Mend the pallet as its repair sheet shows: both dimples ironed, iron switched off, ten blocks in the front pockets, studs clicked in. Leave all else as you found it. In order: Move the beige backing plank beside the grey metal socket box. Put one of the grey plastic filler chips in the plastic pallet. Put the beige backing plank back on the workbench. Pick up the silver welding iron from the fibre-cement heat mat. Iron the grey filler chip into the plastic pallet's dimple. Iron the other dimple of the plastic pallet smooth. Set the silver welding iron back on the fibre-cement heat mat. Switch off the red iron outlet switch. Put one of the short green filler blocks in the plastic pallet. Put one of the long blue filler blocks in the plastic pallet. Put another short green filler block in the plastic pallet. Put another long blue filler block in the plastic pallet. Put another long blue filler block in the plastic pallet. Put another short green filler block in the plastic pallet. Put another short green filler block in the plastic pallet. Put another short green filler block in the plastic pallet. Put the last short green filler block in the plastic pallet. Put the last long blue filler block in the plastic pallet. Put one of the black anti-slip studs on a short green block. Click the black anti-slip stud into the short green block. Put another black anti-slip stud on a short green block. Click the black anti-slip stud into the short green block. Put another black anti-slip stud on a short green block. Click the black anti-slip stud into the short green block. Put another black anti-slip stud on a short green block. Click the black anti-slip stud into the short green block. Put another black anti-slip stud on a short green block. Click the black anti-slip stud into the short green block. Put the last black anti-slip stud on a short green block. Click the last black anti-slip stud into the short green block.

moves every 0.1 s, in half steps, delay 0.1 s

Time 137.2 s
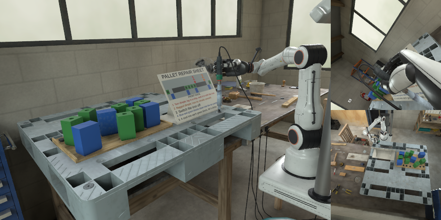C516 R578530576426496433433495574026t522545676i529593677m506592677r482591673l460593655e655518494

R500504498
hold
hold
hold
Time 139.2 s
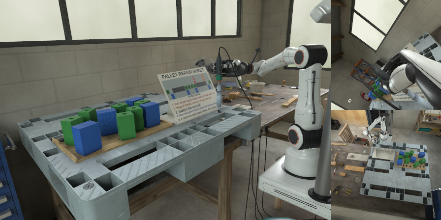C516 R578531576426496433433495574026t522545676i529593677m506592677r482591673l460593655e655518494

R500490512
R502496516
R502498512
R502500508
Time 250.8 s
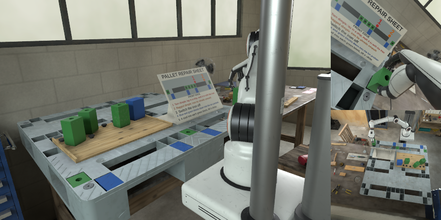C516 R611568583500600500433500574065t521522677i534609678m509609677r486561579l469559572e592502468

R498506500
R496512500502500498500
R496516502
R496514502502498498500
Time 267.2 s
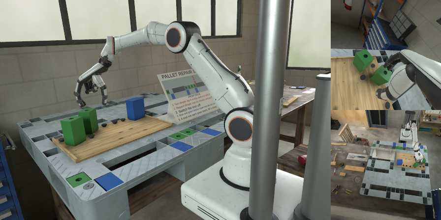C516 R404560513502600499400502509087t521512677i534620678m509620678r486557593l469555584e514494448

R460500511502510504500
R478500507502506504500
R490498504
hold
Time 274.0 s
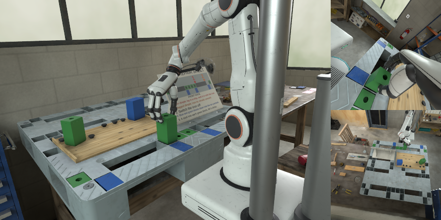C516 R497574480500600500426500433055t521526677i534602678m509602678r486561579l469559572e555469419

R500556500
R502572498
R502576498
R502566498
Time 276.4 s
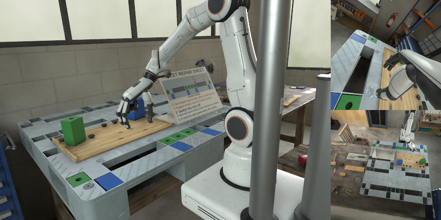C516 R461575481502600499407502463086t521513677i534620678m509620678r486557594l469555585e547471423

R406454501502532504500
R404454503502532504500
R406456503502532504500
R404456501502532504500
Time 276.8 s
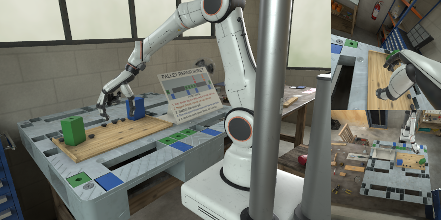C516 R443567482502600499402502483086t521513677i534620678m509620678r486557594l469555585e544471423

R402462501502532504500
R400470501502532506500
R398482503502532504500
R396492503502534504500
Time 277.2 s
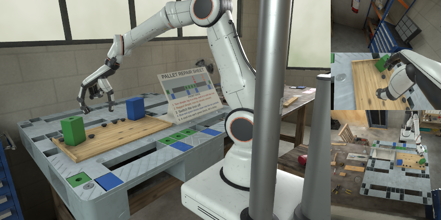C516 R421560482502600499400502507086t521513677i534620678m509620678r486557594l469555585e536474425

R394498501502534504500
R398500501504532504500
R416500501504526504500
R440502502502520504500
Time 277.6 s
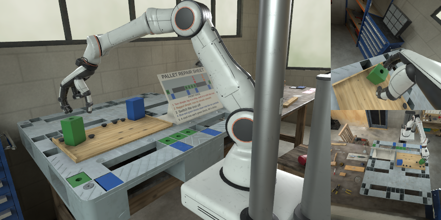C516 R397559483502600499406502533086t521513677i534620678m509620678r486557594l469555585e519482428

R464500503502512504500
R482500503502506504500
R494498500
R502498500502502502500
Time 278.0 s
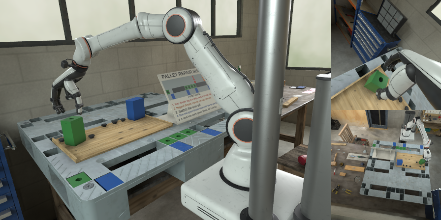C516 R391560483500600499408501539086t521513677i534620678m509620678r486557594l469555585e515484429

hold
hold
R502498500
hold
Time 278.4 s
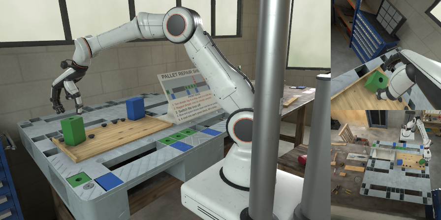C516 R391560483500600500408500539086t521513677i534620678m509620678r486557594l469555585e516484428

hold
hold
hold
R506496502
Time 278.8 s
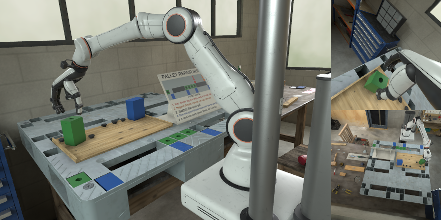C516 R391560483500600500408500539086t521513677i534620678m509620678r486557594l469555585e515484428

hold
hold
hold
R502506502
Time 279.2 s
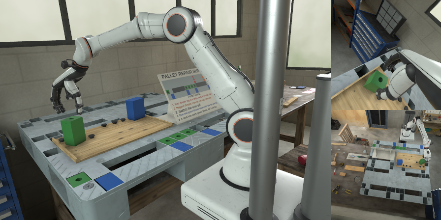C516 R391560483500600500408500539086t521513677i534620678m509620678r486557594l469555585e516484428

R502516504
R504526504500502500500
R504530504
R504532504500502500500
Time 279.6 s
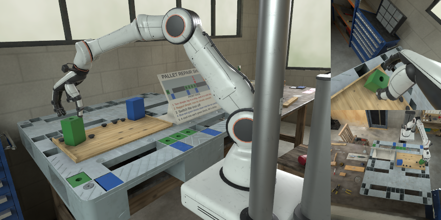C516 R391564484500600500408500540086t521513677i534620678m509620678r486557594l469555585e515484429

R502530502t500503500i500497500m500497500
R502524500t500509500i500492500m500491500
R504514500t500512500i500488500m500488500
R504506500t500511500i500488500m500487499
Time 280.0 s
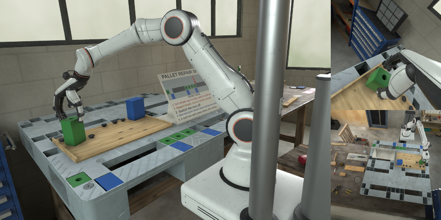C516 R391571485500600500409500540070t521520677i534612678m509612678r486557594l469555585e514485430

Rt500510500i500488500m500489499
Rt500509500i500495500m500494500
Rt500498500i500499500m501500500
R504494500t501510498i499495499m500495498r500500498l501501498
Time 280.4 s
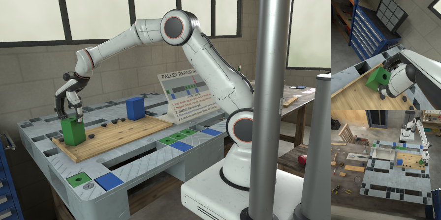C516 R391571485500600500409500540057t521526677i534604678m509604678r486557594l469555585e514485430

R504480500t502523495i499488497m499489496r500500496l501501496
R506460500t503533492i498484496m499485495r500500496
R522442503500508500500t502531493r500500496l501501496
R542440509500516500500t502532492i498482496m500483495r500500496l501501496
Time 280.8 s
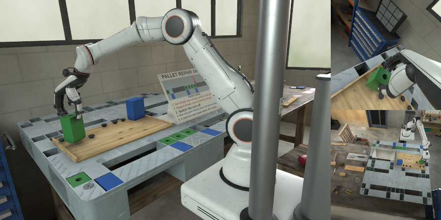C516 R392566485500600500409500541054t522528676i534603678m509603677r486557590l470556581e515485429

R568458514500526500500r500500496
R587484517500532500500t502531493i499483497m499484496r499501496l500501497
R595498519500536500500t502530493i499484497r499501496l500501497
R597500521500536498500m499485496r500501496l500501497
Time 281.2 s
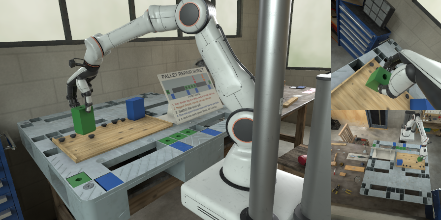C516 R409559488499600500421499562054t522527676i534602678m509602678r486558584l470558576e528476423

R597502521500536496500t502528494i498486497m500486496r500501496l500501497
R597502519500538496500t502526494i498487497m500487496
R597500519500538496500t502525495r499502498l500501498
R597500519500536496500t501524496m499488497
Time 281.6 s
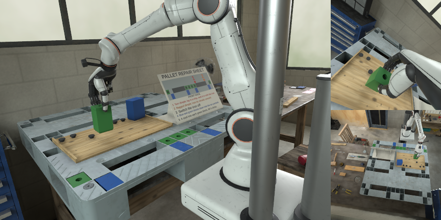C516 R429560493499600499441500581054t522527676i533602678m509602678r486559580l469559573e540471418

R597500519500536498500i499488498r499502499
R597500519502536496500t501524495
R599500521502538496500m500489497
R597502521500538496500t502523496
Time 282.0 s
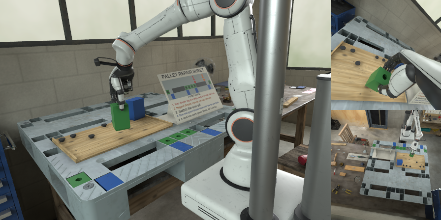C516 R449560497498600500465499594054t521527677i534602678m509602678r485561579l469560572e550469412

R597502521500538496500i499489498
R597502519500536496500
R595500519500536496500t501521496m499489497
R597500519500538496500m499490497
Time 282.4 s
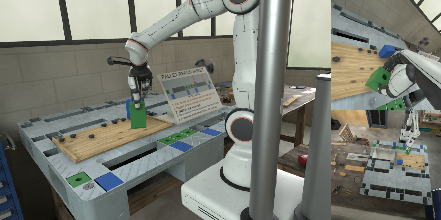C516 R470561501499600500492500600055t522527677i534602678m509602678r485561579l469560572e557468408

R595502519500538498500
R595502519500536498500
R597502521498536496500
R597502521498538496500
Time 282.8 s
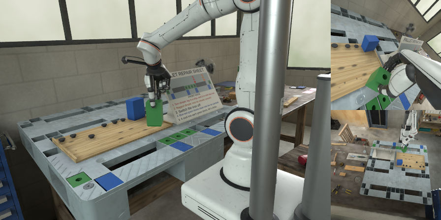C516 R487561505498600500516500599055t521527677i534602678m509602678r485561579l469560572e561468405

R595502521500538496500
R595502519500538496500
R595502519500538496500
R595500519500536498500
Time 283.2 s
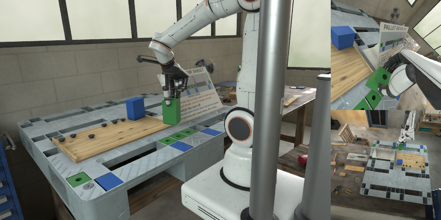C516 R510562509499600500546501589055t521527677i534602678m509602678r485561579l469560572e564468402

R597502521500536496500
R595504519500538496500
R591510519500536496500
R581516518500532498500
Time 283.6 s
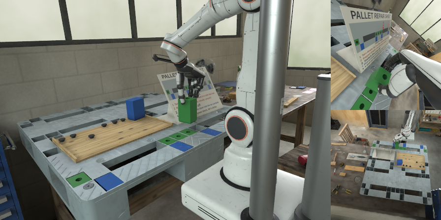C516 R530563514499600500568501573055t521527677i534602678m509602678r485561579l469560572e563468402

R548522509500520498500
R518524503
R502516500
R500510500
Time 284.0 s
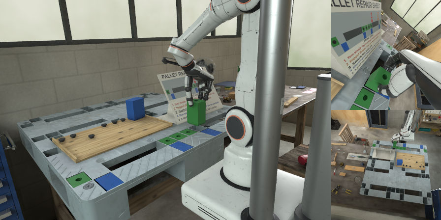C516 R536567515499600500574501567055t521527677i534602678m509602678r485561579l469560572e562468403

hold
R502500498500500498500
hold
hold
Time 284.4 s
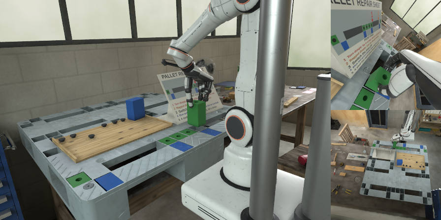C516 R536568515500600500574500567055t521527677i534602678m509602678r485561579l469560572e561468404

hold
hold
R500498500
R498500500
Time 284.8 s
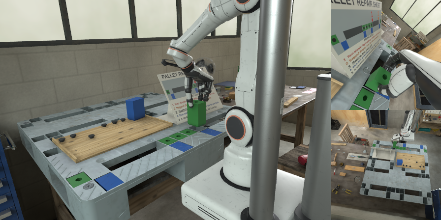C516 R536568515500600500574500567055t521527677i534602678m509602678r485561579l469560572e561468404

hold
hold
hold
R504512502
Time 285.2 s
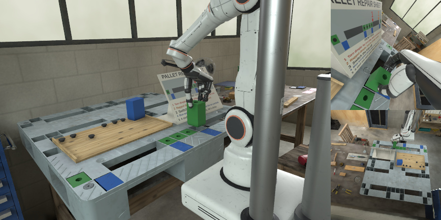C516 R536568515500600500574500567055t521527677i534602678m509602678r485561579l469560572e561468404

R506524506
R504530504
R502532502500500498500
R500544500
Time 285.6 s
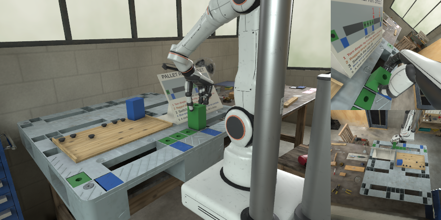C516 R536573516500600499574500567055t521527677i534602678m509602678r485561579l469560572e560468406

R500558500
R500572498
R500576498
R500568498
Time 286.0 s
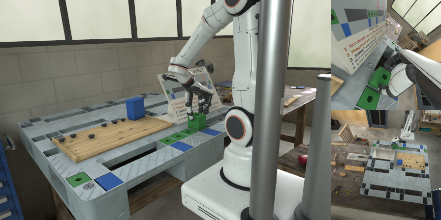C516 R536590516501600499574500567055t521527677i534602678m509602678r485561579l469560572e556469415

R500548500t501516498i499492499m500492498
R502528500t500505499i500497499m500497499
R502512500t500499500i500501500m500501500
Rt500499500
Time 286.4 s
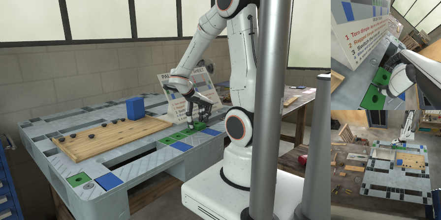C516 R536597516501600499574500567057t521525677i534603678m509603678r485561579l469560572e553469419

Rt500499500i500502500m500502500
Rt500498500i500502500m500502500
Rt500495500i500507500m500506500r500499502l500499502
Rt500492500i500508500m500508500
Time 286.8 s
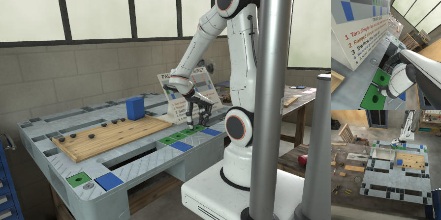C516 R536597516501600500574500567060t521524677i534605678m509606678r485561579l469560572e553469419

Rt501492500r500497508l501497507
Rr500498506l501498504
R494488498t501500500l501498507
R484466498500498502500t500502500r500500503l501499506
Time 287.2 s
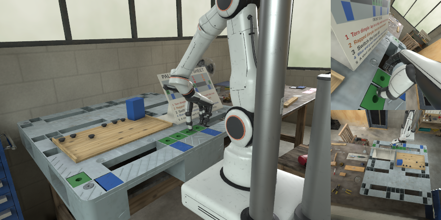C516 R536597516501600499574499567076t522516677i534613678m509613678r486558587l469557578e553469419

R464450499500492502500t499497500i500506500m500506500l501499506
R442450498500480502500i500507500m500507500r500500503l501500503
R426456496500470500500i500506500r500500503
R422462498500464500500r500500503
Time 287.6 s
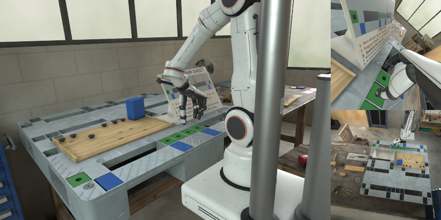C516 R524586516501600500564499576085t521513677i534619678m509619678r486558591l470555584e555469413

R422466500500462502500t500499500r500500503
R424468498498464502500
R422466498500464502500
R422466498500464502500
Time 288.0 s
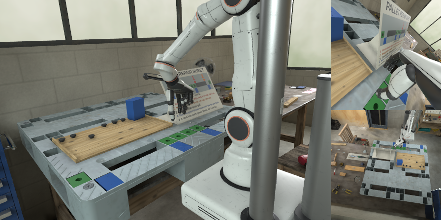C516 R507579515501600500541499591086t521513677i534620678m509620678r486558594l470556585e556468412

R422468498500462502500
R424468498498462502500
R424468500498464502500
R426468504500464504500
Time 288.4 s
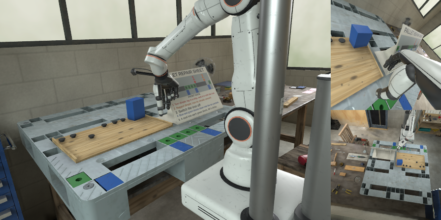C516 R492573515501600500518500598086t521513677i534620678m509620678r486558594l470556585e555468412

R430466514500462504500
R439464526500462502500
R445466542500464502500
R454466557500464504500
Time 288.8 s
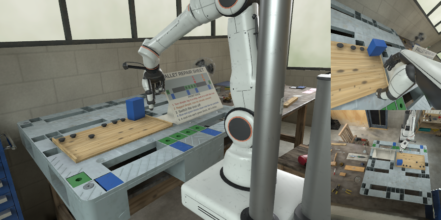C516 R476565520502600500487500599086t521513677i534620678m509620678r486558594l470556585e551469416

R460470567500464504500
R462474573502464504500
R462482575502464504500
R464488577502464504500
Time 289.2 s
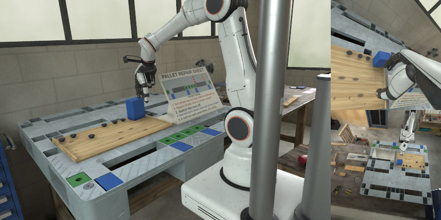C516 R467560533501600500463501593086t521513677i534620678m509620678r486558594l470556585e546471424

R466496577502464502500
R466500577502466504500
R464500575502466504500
R464502573502464504500
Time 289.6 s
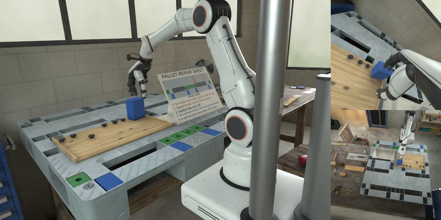C516 R458560551502600499437501578086t521513677i534620678m509620678r486558594l470556585e537480443

R468502565502468504500
R479502549500478504500
R489500532500486504500
R495500518
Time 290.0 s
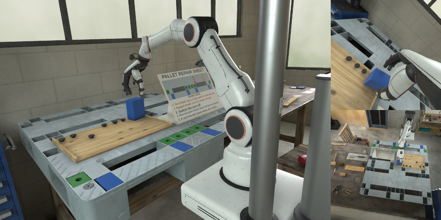C516 R452560562501600499424501564086t521513677i534620678m509620678r486558594l470556585e532489456

R498500508502498502500
hold
hold
hold
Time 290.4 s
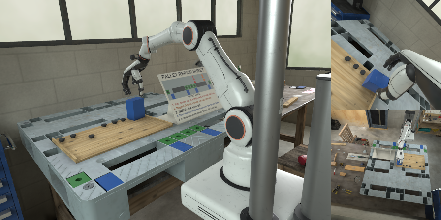C516 R452560563500600500423500564086t521513677i534620678m509620678r486558594l470556585e532490457

R500506500
R500516502500498500500
R498526502
R498532502500498500500
